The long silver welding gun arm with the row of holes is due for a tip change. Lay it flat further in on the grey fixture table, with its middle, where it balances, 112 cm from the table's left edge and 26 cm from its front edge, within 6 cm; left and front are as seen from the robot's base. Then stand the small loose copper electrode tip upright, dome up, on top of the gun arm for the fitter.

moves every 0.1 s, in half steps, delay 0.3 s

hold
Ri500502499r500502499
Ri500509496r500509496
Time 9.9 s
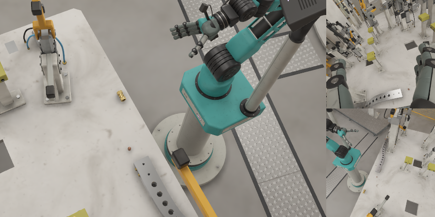C564 R548790450418530452462535586106t500436622i519562623m500562623r481562623

Ri500512494r500512494
Ri500520488r500520488
hold
Ri500512491r500512491
Ri500505496r500505496
Ri500503497r500503497
hold
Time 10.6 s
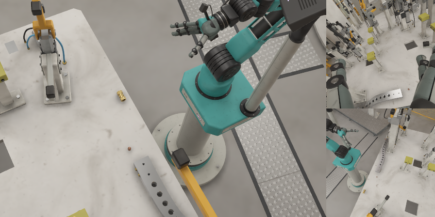C564 R548790450418530452462535586106t500436622i519582612m500562623r481582612

R492512489505496497500
R479532468516488492500i500503497r500503497
R468548451523484488500i500502498r500502498
R467556441527482486500
R467562436527480486500
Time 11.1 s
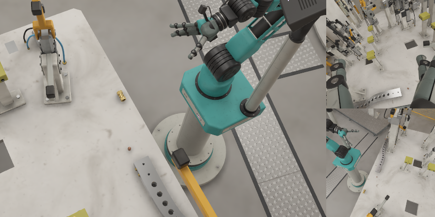C564 R546794447421535450460531586106t500436622i519584611m500562623r481584611

R469566433525482487500
R473570431526482489500i500502498r500502498
R476574429526484489500
R477576431524486490500
R481580429522486491500i500502498r500502498
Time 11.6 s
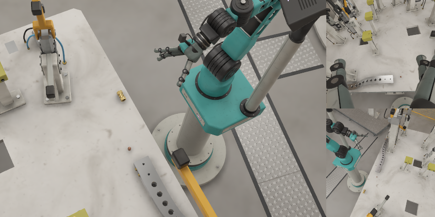C564 R538811430435556448448516584106t500436622i519583611m500562623r481583611

R485584431520488492500
R488584434521488493500i500502498r500502498
R489586436520490494500i500504496r500504496
R493588438518492495500i500505496r500505496
R495592439519492497500
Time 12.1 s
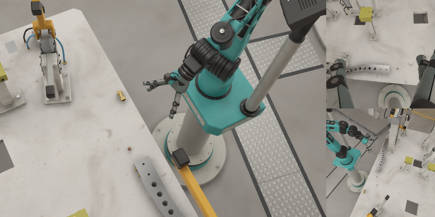C564 R533833412447572455438503579106t500436622i519581613m500562623r481581613

R497592443518494500500
R499596446516494501500
R499598451514496502500
R501600454515496503500
R505600457513496504500
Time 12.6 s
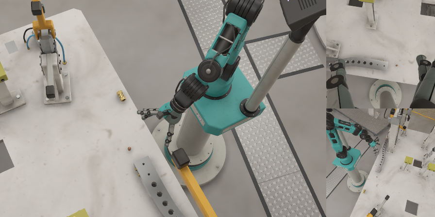C564 R532858396451580464433492574106t500436622i519585609m500562623r481585609

R506602461512494505500
R507604465510494506500
R508604469508496507500
R508604473508496507500
R510606477506494508500
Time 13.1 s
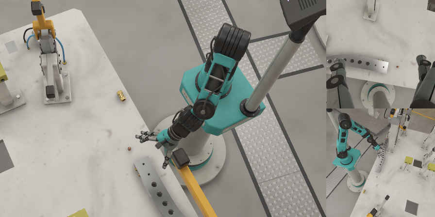C564 R533886385449582472431480569106t500436622i519586609m500562623r481586609

R513608482505492509500
R515610485505492509500
R516608492502492508500
R516606496499490507500
R521608501499490507500
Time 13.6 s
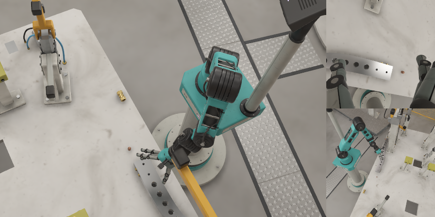C564 R536917379444579474428470563106t500436622i519586609m500562623r481586609

R523608506498488505500
R523602510496488502500
R523592513496488500500
R523578513497490499500
R517556511497492499500
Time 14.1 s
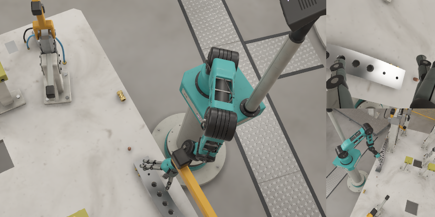C564 R541945380444576467423468556106t500436622i519586609m500562623r481586609

R508530507
R502508504
hold
hold
R489500501507490505500
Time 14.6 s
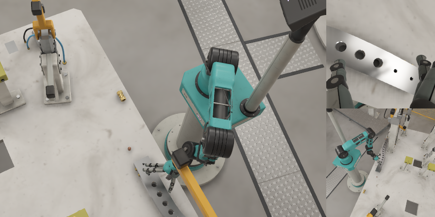C564 R544955382446576463421469553106t500436622i519586609m500562623r481586609

R479502502514480510500
R471504504517476511500
R469504505520474512500
R468504503521472514500
R470504502519472515500
R471504504519472515500
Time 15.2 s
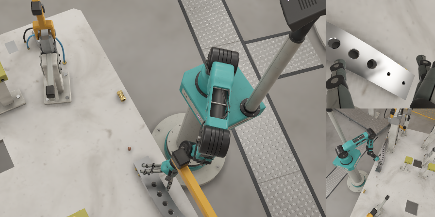C564 R540956383446576463417459537106t500436622i519586609m500562623r481586609

R472506503520474512500
R472510503517476511500
R476516501514480510500
R482530500511486508500
R490542498506492503500
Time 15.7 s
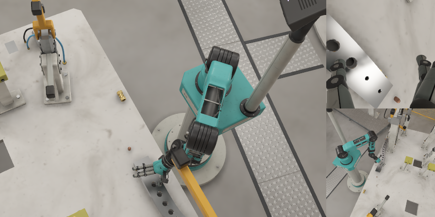C564 R531957384446576464418444504106t500436622i519586609m500562623r481586609

R495542496
R497532495
R499518498
hold
hold
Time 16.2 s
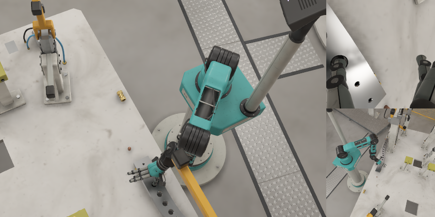C564 R528966383446576464420441495106t500436622i519586609m500562623r481586609

R483500498
R465500493498502501500
R446498492499504503500
R432498495499506503500t500506503
R421500505498510505500t500513507
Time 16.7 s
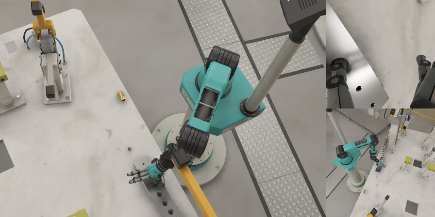C564 R526967383446576464419441496106t500433620i519586609m500562623r481586609

R416500517498510505500t500519510
R420500533500510504500t500523512
R421500548501510506500t500526513
R432500560503508505500t500528513
R439500568503508505500t500528512
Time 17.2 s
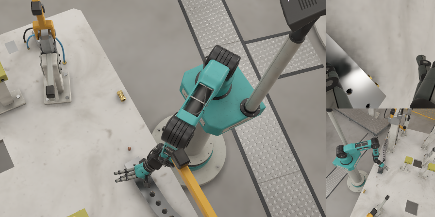C564 R508967385443576468419442504106t500423614i519586609m500562623r481586609

R442500575503508505500t500527510
R445500576505508504500t500526509
R442500571505508504500t500523507
R437498565502508504500
R428498560502510504500t500519505
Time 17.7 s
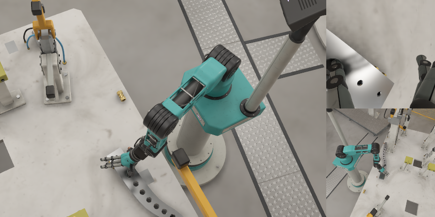C564 R495967400440576473420441512106t500436622i519586609m500562623r481586609

R421498552503510505500
R418498543503508505500t500517504
R414496538503508505500
R411496533503506505500t500517505
R408496527502506508500t500518505
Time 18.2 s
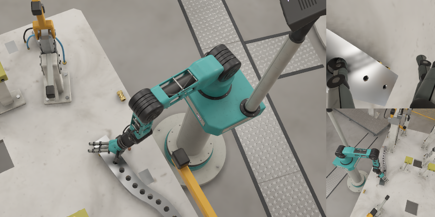C564 R477967415437575480422441520106t500438623i519586609m500562623r481586609

R408496523502506508500
R412496517502506508500
R419496513502506508500
R429496510
R439496509499504507500
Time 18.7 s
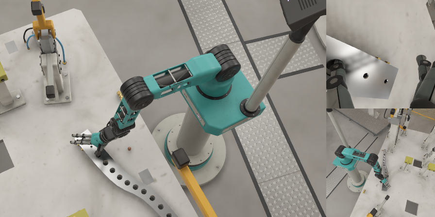C564 R459967421436575483424440524106t500435621i519586609m500562623r481586609

R452496507t500519506
R468496503501502506500
Rt500520506
R488496502t500519506
hold
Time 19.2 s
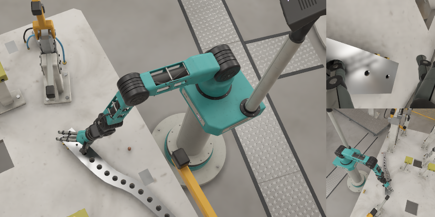C564 R446967422434574485425439527106t500436621i519586609m500562623r481586609

hold
Rt500516505
Rt500514505
R496490502t500505502m500498500
R513472507t500499499m500495500
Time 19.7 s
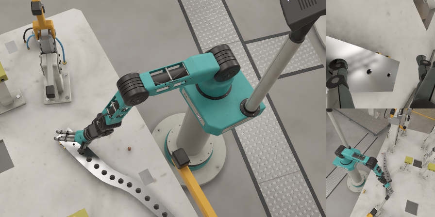C564 R445967422433573485426438527106t500439623i519586609m500562623r481586609

R533456512499502503500t500498499m500492500
R557454513495508498500t500497498m500490499
R572462512487516493500m500489500
R579478509482522491500t500498499m500489500
R580496506478526489500m500489500
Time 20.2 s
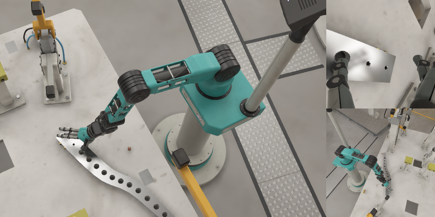C564 R454959425433573486427439532099t500438623i519586609m500552623r481586609

R580504506477528487500m500489500
R580504506478526489500m500489500
R580508506480526488500m500488500
R581510505479528486500t500502501m500499500
R581512503477528487500t500514503i500499501m500486498r500499501
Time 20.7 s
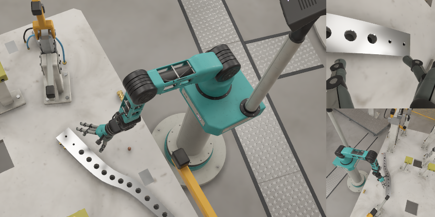C564 R473957426437576487432453557087t500436622i519586609m500538623r481586609

R579514504478526489500t500502500i500500499m500498500r500500499
R580516506478526489500t500503499m500496500
R581518505478526489500t500502498
R577518505478526489500t500507499
R573518505480524488500t500510499m500499500
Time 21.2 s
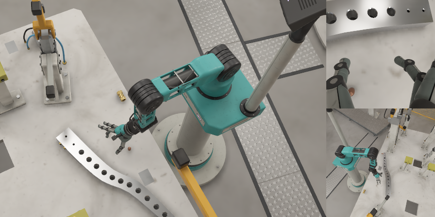C564 R497961428442580486447477582072t500442623i519583611m500529623r481583611

R563516503484522490500t500511499
R547512503487516493500t500512500
R526506502t500512500
R507502501497504499500t500513500
Rt500512500
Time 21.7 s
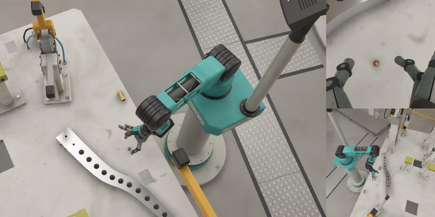C564 R513965428446583484461493592060t500453622i519582612m500528623r481582612

R500500500500500500500t500510500
Rt500501500m500492499
Rt500516497i500502499m500473491r500502499
R497506499t500502500i500504497m500499500r500504497
R494528497t500504500m500502501
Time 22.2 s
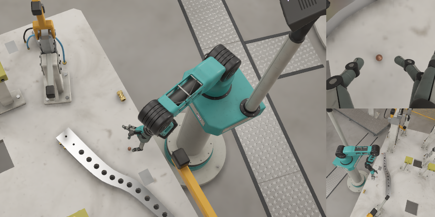C564 R514965428446583483463494593045t500467622i519582612m500527623r481582612

R491548496t500503501m500508504
R493550495t500505500
R496546497
R499536498t500505499i500501499m500493498r500501499
R500526500t500511497i500499501m500483494r500499501
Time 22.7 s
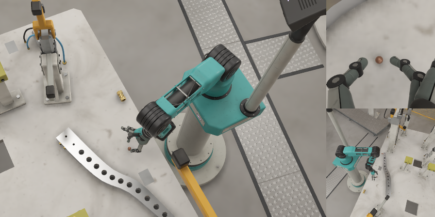C564 R512973428446583484463494593032t500474622i519585610m500521623r481585610

R500512500t500501500i500501499m500499500r500501499
R500504500t500500501i500502498m500506502r500502498
Rt500497501m500510503
hold
Rt500501500m500498500
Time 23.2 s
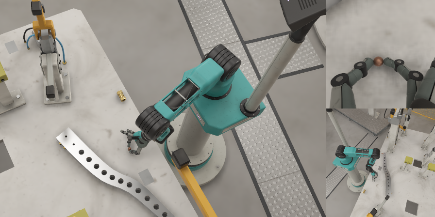C564 R512979428446583484463494593021t500480621i519584610m500515622r481584610

Rt500504500m500495500
Rt500508500
Rt500504500m500495500
Rt500504500m500495500
Rt500505500m500495500
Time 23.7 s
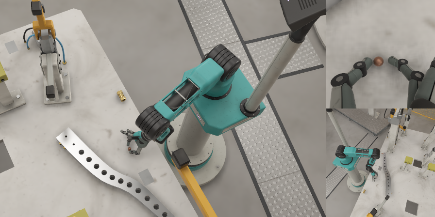C564 R512979428446583484463494593020t500481622i519584610m500516623r481584610

Rt500503499i500501499m500496498r500501499
Rt500506498i500499500m500490496r500499500
Rt500509496i500496503m500485493r500496503
Ri500495504m500486494r500495504
Rt500510496i500495503m500486494r500496503
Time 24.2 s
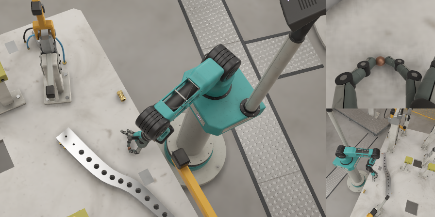C564 R512979428446583484463494593013t500485622i519584611m500512623r481584611

Ri500497502r500497502
hold
Rr500499500
hold
R498496501i500502499
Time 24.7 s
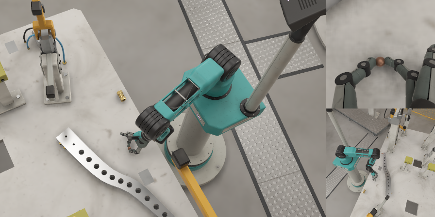C564 R512979428446583484463494593011t500486621i519573619m500512622r481574618

R487478500
R471456501500502500500
R457438504500504500500
R444432505
R422446507500504500500
